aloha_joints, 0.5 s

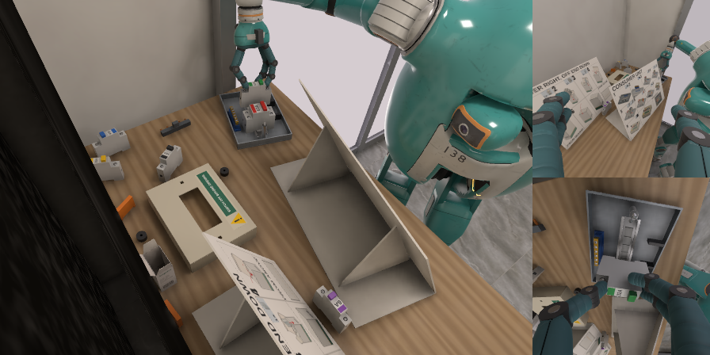R joints -48 33 75 124 -83 103 13, 45 -534 121, 28 21 -94, -77 64 -8, 32, tips 0 -25 145, 12 16 144, -12 30 147. L joints 69 50 -5 93 -60 91 -123, 452 117 412, -9 -91 -40, -100 10 0, 126, tips 0 75 145, 12 -74 147, -12 -74 147. Torso joints 469. Base. Camera 797 -256 739, -60 -17 -78, -36 93 7
[1.207, 0.864, -0.079, 1.624, -1.041, 1.589, -2.154, 1.00, 0.000, 0.075, 0.145, 0.012, -0.074, 0.147, -0.012, -0.074, 0.147, -0.840, 0.581, 1.315, 2.165, -1.456, 1.793, 0.235, 0.25, 0.000, -0.025, 0.145, 0.012, 0.016, 0.144, -0.012, 0.030, 0.147, 0.469, 0.000, 0.000, 0.000]

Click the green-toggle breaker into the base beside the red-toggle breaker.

[1.207, 0.865, -0.079, 1.624, -1.041, 1.589, -2.154, 1.00, 0.000, 0.075, 0.145, 0.012, -0.074, 0.147, -0.012, -0.074, 0.147, -0.825, 0.557, 1.265, 2.161, -1.506, 1.770, 0.210, 0.13, 0.000, -0.016, 0.143, 0.012, 0.018, 0.145, -0.012, 0.015, 0.143, 0.469, 0.000, 0.000, 0.000]
